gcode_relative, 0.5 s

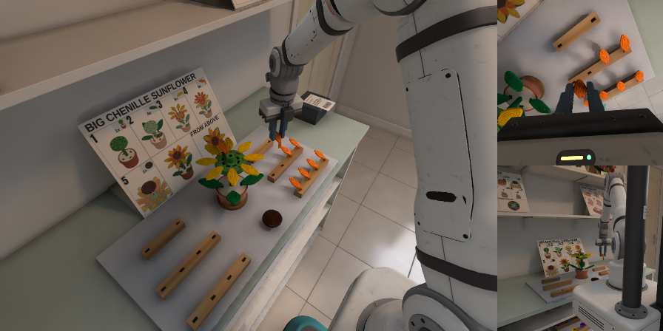R 530 -310 161, 1 -1 -100, -46 -89 0, 22. Base. Camera 218 222 644, 43 -55 -71, -78 -63 2

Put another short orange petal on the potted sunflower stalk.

G91 G1 X4.1 Y41.5 Z46.8 A-1.4 B-1.5 C-41.6 S0.0
